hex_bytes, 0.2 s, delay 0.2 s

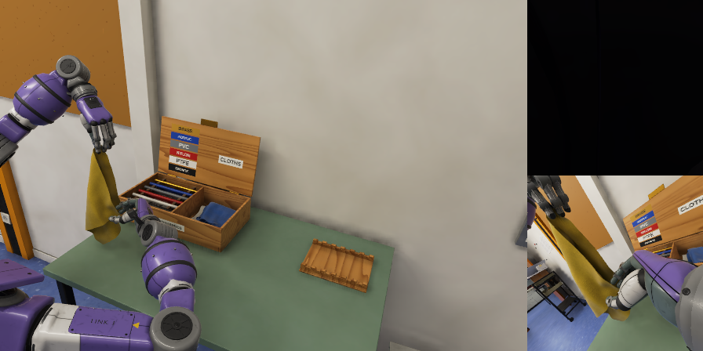R -385 607 892, -90 36 24, 19 -18 97, 26, tips 15 26 124, 21 67 125, 4 67 125, -12 68 122. L -426 420 930, 8 99 -7, -73 10 68, 0, tips 14 -42 126, 21 -52 126, 3 -49 126, -13 -48 122. Base. Camera 787, 3 46 89, 100 -6 0

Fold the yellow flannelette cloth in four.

7FF804867800800800BAF800800800800800800800800800800800800800800800800800800FFF800800800800800800800800800800800800800800800
